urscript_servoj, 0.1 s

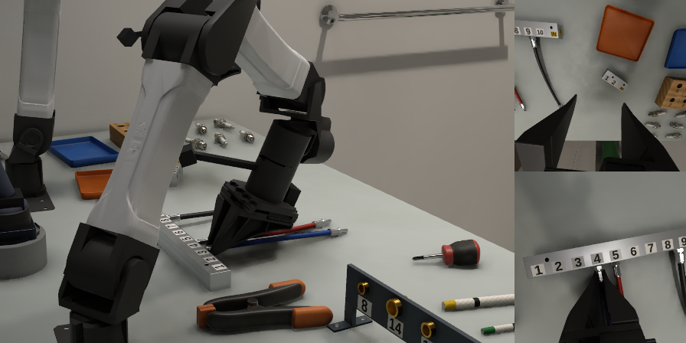R joints 35 33 93 69 73 25, 269 -72 820, -36 10 -93, -10 98 15, 10. L joints 12 7 89 84 91 10, 311 242 955, 0 2 -100, 4 100 2, 75. Camera -97 -1124 1278, 36 88 -30, 93 -37 2
servoj([0.6104, 0.5679, 1.6187, 1.2002, 1.2775, 0.4427]) # right
rq_move(220) # right
servoj([0.2083, 0.1234, 1.5581, 1.4654, 1.5857, 0.1712]) # left
rq_move(0) # left

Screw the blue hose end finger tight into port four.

servoj([0.7122, 0.6903, 1.4244, 1.3971, 1.5002, 0.6240]) # right
rq_move(254) # right
